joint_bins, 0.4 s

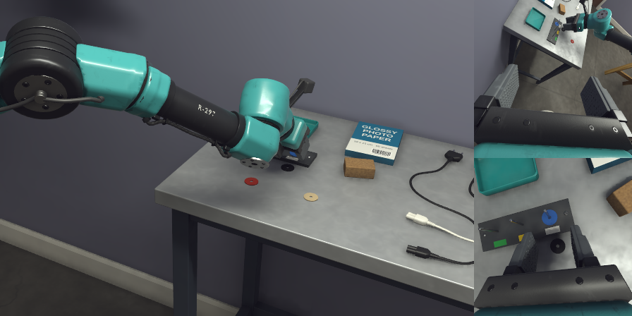R joints -5 67 59 -153 -31 -75, 876 17 50, 40 55 -73, 81 -58 0, 50. L joints 12 -1 113 48 32 115, 507 351 321, 72 -46 -52, -34 -89 31, 94. Camera 658 -1006 608, 9 86 -49, 100 -8 4

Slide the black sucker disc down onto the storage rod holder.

129 130 127 129 129 126 124 128 128 128 128 128 128 255
